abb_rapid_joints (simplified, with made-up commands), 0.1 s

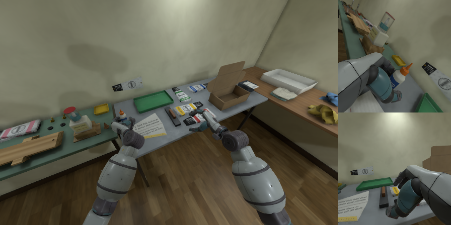R joints 21 24 2 124 42 -41 27, 664 -203 105, 45 62 -65, 88 -20 43, 74, tips 21 10 154, 30 105 155, 6 105 155. L joints 36 13 -21 106 -47 -69 139, 786 237 52, 93 -6 -36, -6 -100 1, 55, tips 21 -20 153, 30 -96 155, 6 -96 155. Torso joints 426. Camera 222 -10 623, 72 -8 -69, -11 -99 0
T_ROB_R: MoveAbsJ [21.1,24.3,2.0,124.0,41.6,-40.5,27.0], v10, fine, tool0;
T_ROB_R: g_MoveTo 74.3;
T_ROB_R: Set_thumb [21.4,10.3,153.6];
T_ROB_R: Set_index [29.8,105.1,154.7];
T_ROB_R: Set_middle [5.8,105.0,154.7];
T_ROB_L: MoveAbsJ [35.9,12.9,-20.9,106.3,-47.3,-68.8,139.1], v10, fine, tool0;
T_ROB_L: g_MoveTo 55.1;
T_ROB_L: Set_thumb [21.3,-20.4,153.2];
T_ROB_L: Set_index [29.7,-95.6,154.5];
T_ROB_L: Set_middle [6.0,-96.2,154.5];
Set_torso [426.2];

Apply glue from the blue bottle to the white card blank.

T_ROB_R: MoveAbsJ [21.2,24.3,2.0,123.9,41.7,-40.5,27.0], v10, fine, tool0;
T_ROB_R: Set_thumb [21.4,9.8,153.8];
T_ROB_R: Set_index [29.7,105.8,154.7];
T_ROB_L: MoveAbsJ [35.9,12.9,-20.9,106.3,-47.2,-68.8,139.0], v10, fine, tool0;
T_ROB_L: g_MoveTo 47.2;
T_ROB_L: Set_thumb [21.3,-25.4,153.2];
T_ROB_L: Set_index [29.7,-90.6,154.5];
T_ROB_L: Set_middle [6.0,-91.2,154.5];
